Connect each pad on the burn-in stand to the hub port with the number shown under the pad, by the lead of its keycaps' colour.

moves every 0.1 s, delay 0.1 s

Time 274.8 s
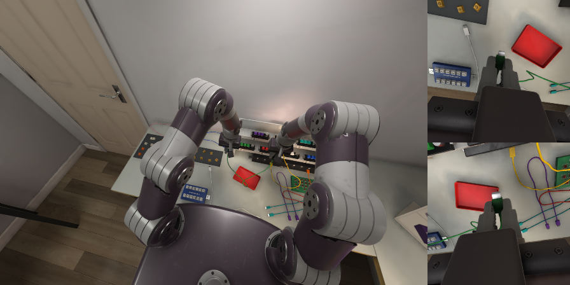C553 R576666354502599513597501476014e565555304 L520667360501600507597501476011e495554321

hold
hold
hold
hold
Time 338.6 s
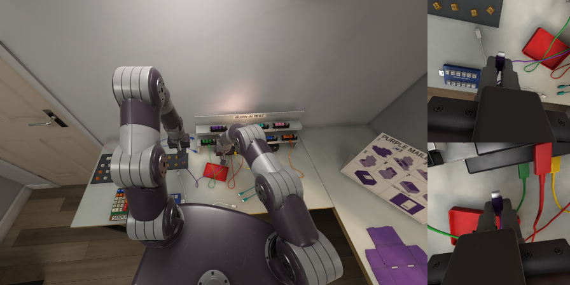C553 R515708377499599514600500506014e530596325 L463667360500600507600500506011e462548325

R500513509
R500506505
R501501501
hold
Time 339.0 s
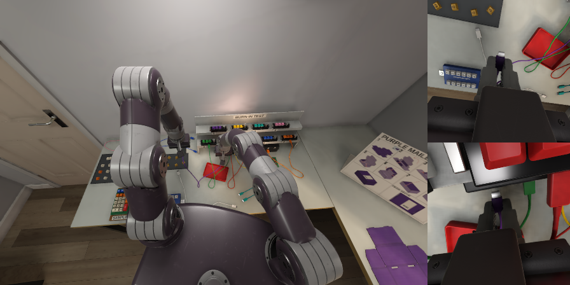C553 R515713380499599515600500506014e530605327 L463667360500600507600500506011e462548325

hold
hold
hold
hold
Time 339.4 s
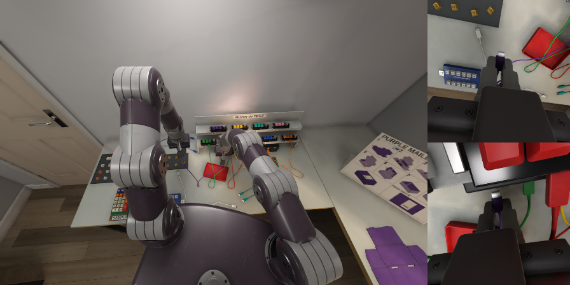C553 R515713381499599515600500506014e530605327 L463667360500600507600500506011e462548325

R502499499
hold
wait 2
R500500501
R500500504
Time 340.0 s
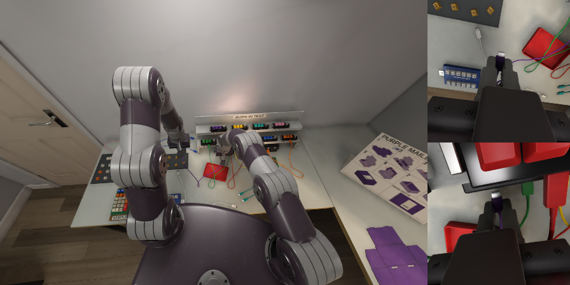C553 R516713381499599515600500506014e530605327 L463667360500600507600500506011e462548325

R500499505
R500498503
R500499502
R500499504
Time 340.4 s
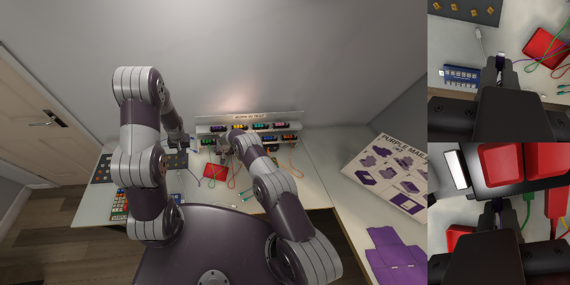C553 R515713383499599515600500506014e530607327 L463667360500600507600500506011e462548325

R500499506
R500499509
R501499511
R501499513502500501500
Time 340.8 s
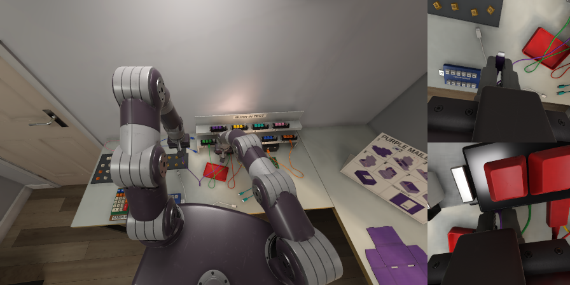C553 R515713385499599514600500506014e531610328 L463667360500600507600500506011e462548325

R500499514503500501500
R500499517505501500500
R500499518505501500500
R500499516
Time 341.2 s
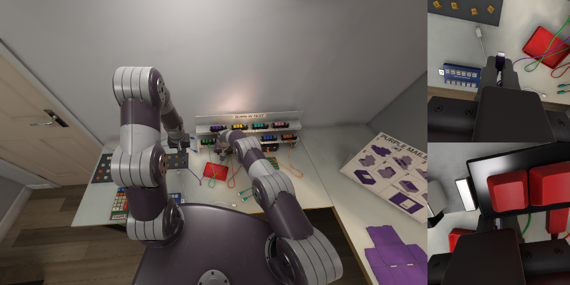C553 R515713387499599513600500507014e531613329 L463667361500600507600500506011e462548327

R501499510504501501500
R501499503502501501500
R501499500
R502499497
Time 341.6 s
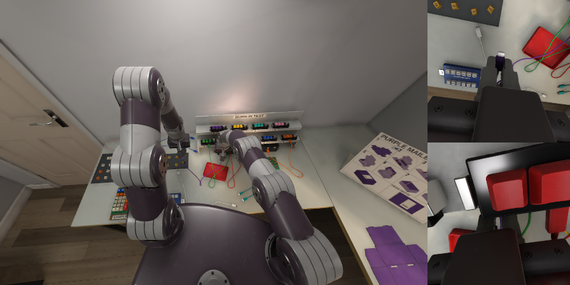C553 R515713386499599514600500507014e531611328 L463667361500600507600500506011e462548326

hold
hold
hold
hold
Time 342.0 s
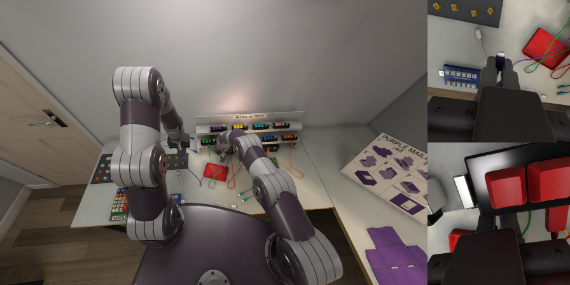C553 R515713385498599515600501506014e531609327 L463668360500600507600500506011e462548325

R501499499 L501499499
R501499499500500500510
hold
hold
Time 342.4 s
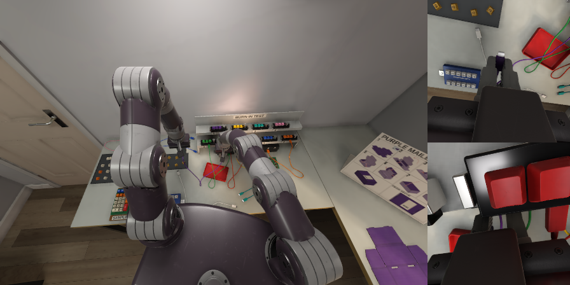C553 R515713385498599515600501506024e531610327 L463667360500600507600500506011e462548325

hold
R500498499
R501491496 L500499499
R501482492
R501468488
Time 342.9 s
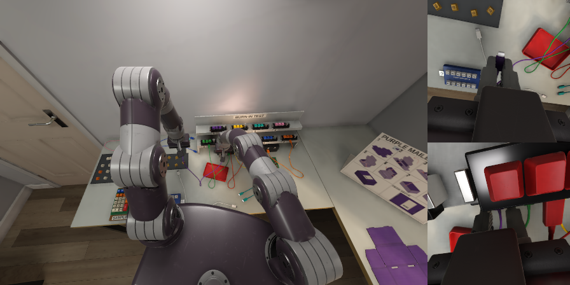C553 R515711384498599515600501506024e531608327 L462668360500600507600500506011e462548325

R502457486 L503499499
R502448486 L512499504
R502445485 L522499510
R503444485 L533498515500500501500
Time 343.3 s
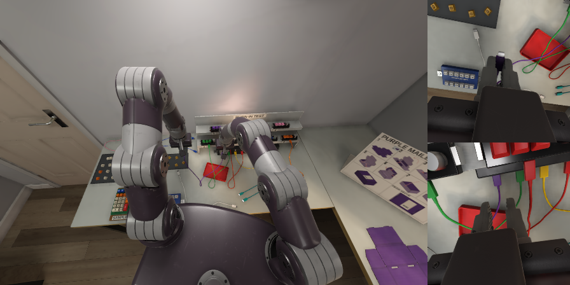C553 R516693379498599516600501506024e531589325 L466668362499600507600500506011e464548325

R507447486 L542498519
R517457488498500500500 L546498521
R530468490 L547499522500500500500
R544480491498500499500 L548499523
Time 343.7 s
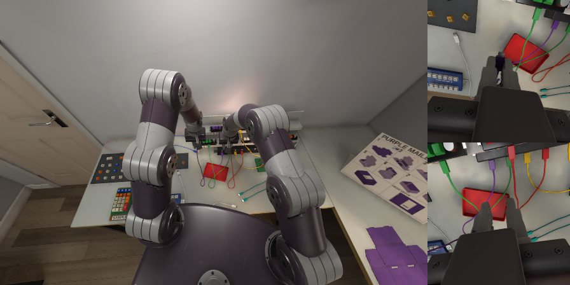C553 R520673374498599515600501507024e534569318 L483667370498600506600502506011e473552328

R553490492497500499500 L548499523500499501500
R557493493497500499500 L547499523
R558494493497500499500 L543501523501500500500
R557494493497500499500 L534506524
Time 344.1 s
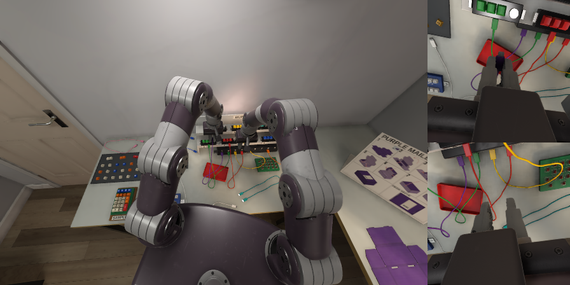C553 R542668371499599512600501507024e546562315 L502667380496600506600504507011e485559332

R555494493497500499500 L523513525501500500500
R547494494 L512519524
R536496496 L503520521
R520498497499500499500 L499516515
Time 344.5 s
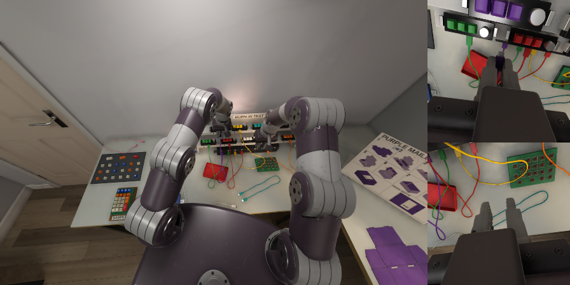C553 R563666368499600509600501507024e558560314 L511674390495600506600505507011e491571337

L498510509
L498504504
hold
hold
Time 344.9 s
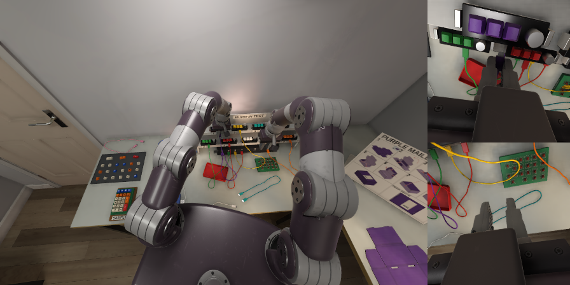C553 R567666368500600508600500507024e561560314 L511678394496600506600504507011e491577340

R500499499
hold
hold
L499499499
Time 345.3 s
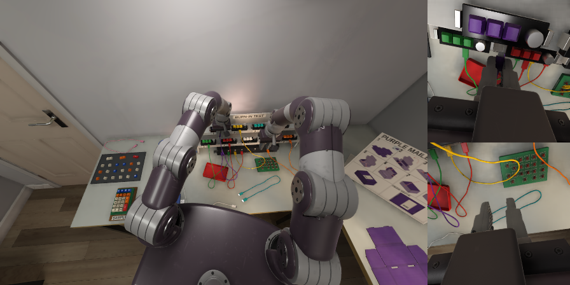C553 R567666368500600508600500507024e561560314 L511678394496600506600504507011e491577341

R499499499 L498499499
hold
hold
hold
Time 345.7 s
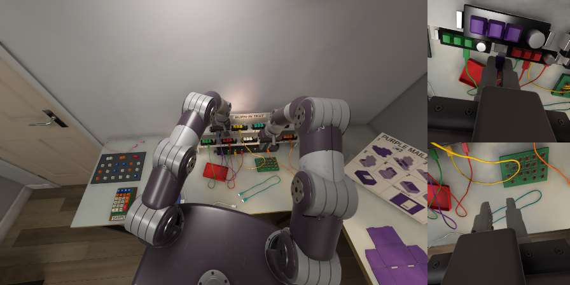C553 R567666368500600508600500507024e561560314 L511678394496600506600504507011e491577341

hold
hold
hold
hold
L499499503
